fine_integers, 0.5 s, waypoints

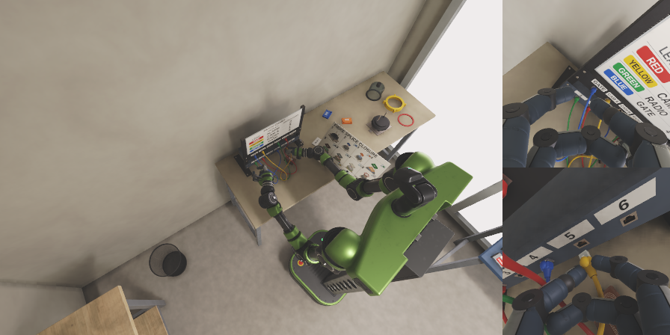R 715 -235 919, 77 6 -64, -31 -84 -45, 0, tips 0 -8 146, 12 14 145, -12 -22 98. L 661 94 1151, 81 -21 -55, 14 -83 53, 0, tips 0 13 146, 12 -21 146, -12 22 97. Base. Camera 146 537 2552, 35 -27 -89, -68 -73 -5
71478,-23464,91903,-25079,7084,-11475,0,0,-780,14577,1151,1372,14505,-1152,-2165,9767,66066,9442,115120,23781,5269,11730,0,0,1284,14566,1151,-2129,14638,-1152,2159,9720,0,0,0

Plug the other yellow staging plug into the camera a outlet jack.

72334,-23535,91897,-25172,7060,-11485,0,0,1676,13176,1151,-1542,12899,-1152,-2201,9676,66061,9452,115120,23781,5269,11730,0,0,1266,14563,1152,-2181,14617,-1152,2156,9696,7,5,0
